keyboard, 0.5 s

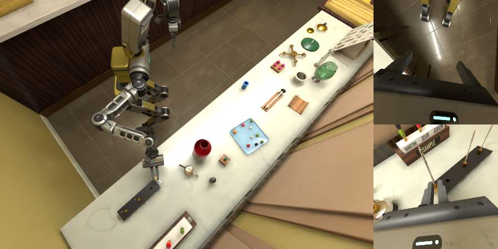R -134 997 92, 12 52 -84, -99 -2 -16, 11. L -53 781 882, 0 100 0, -9 0 100, 110. Base. Camera 1905, 3 92 38, 100 -4 0

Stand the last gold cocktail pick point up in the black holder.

R> a7 f3 s15 e1 l1 x11
